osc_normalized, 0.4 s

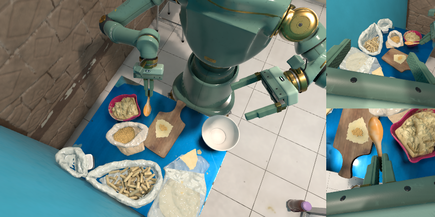R 482 -146 113, 52 22 -83, 37 -93 -1, 8. L 477 173 357, 64 -69 -33, -76 -52 -39, 110. Camera 789 111 902, -32 -20 -93, -47 88 -3

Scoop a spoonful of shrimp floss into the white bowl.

[0.107, 0.081, 0.131, -0.046, 0.136, -0.406, 1.00, 0.000, 0.000, 0.000, 0.000, 0.000, 0.000, -1.00]
